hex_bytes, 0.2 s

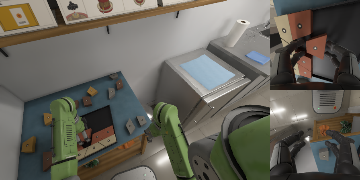R 116 665 210, 0 100 0, -96 0 -28, 60, tips 18 -38 146, 18 38 147, -18 38 147, -18 -38 147. L -289 695 220, 7 99 -15, -44 17 88, 61, tips 18 39 146, 18 -38 146, -18 -38 146, -18 38 146. Base. Camera 730, 0 79 62, 100 0 0

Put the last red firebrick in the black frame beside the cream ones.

7F18018048008008008708008008008008008008008008008008008007F977C8078617F081083E8008008008008008008007F480080080F800800800800
